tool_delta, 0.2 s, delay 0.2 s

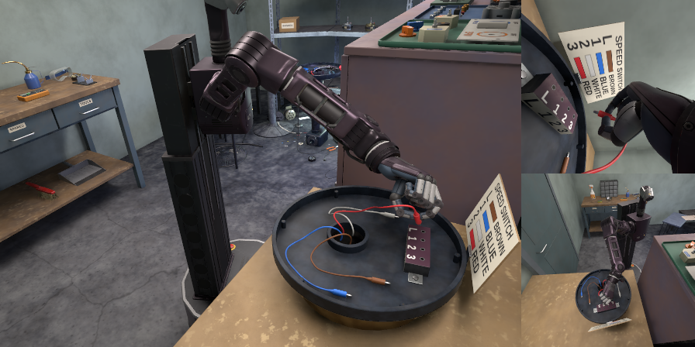R 243 403 492, -11 69 -71, 84 -32 -44, 0, tips 15 29 90, 16 46 92, 5 37 53, -9 36 47, -19 35 43. Base. Camera 575, -4 51 86, 100 7 0

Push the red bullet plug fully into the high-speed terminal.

R509511539488478457500t501507497i501493496m500500500r500500500l501500501 B500500500
